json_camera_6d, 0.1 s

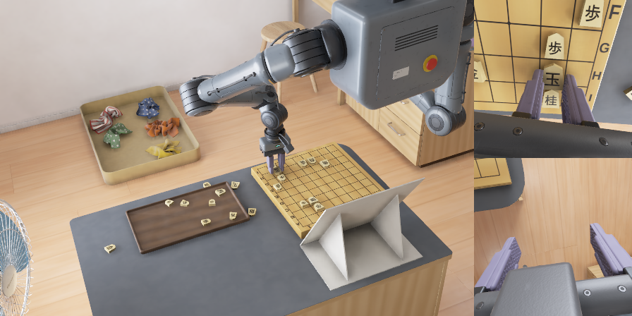R 415 -244 2165, -23 70 68, -43 -70 57, 94. L 133 33 2063, 6 81 59, -95 22 -21, 27. Base. Camera 1305, -7 -80 -59
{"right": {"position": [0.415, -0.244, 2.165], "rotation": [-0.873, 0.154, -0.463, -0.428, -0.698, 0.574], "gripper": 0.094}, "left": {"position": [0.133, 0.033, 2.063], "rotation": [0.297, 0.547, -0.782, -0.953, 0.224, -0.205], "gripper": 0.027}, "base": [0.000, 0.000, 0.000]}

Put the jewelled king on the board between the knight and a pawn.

{"right": {"position": [0.415, -0.244, 2.165], "rotation": [-0.873, 0.154, -0.463, -0.428, -0.698, 0.574], "gripper": 0.094}, "left": {"position": [0.133, 0.038, 2.067], "rotation": [0.298, 0.551, -0.779, -0.953, 0.226, -0.204], "gripper": 0.021}, "base": [0.000, 0.000, 0.000]}
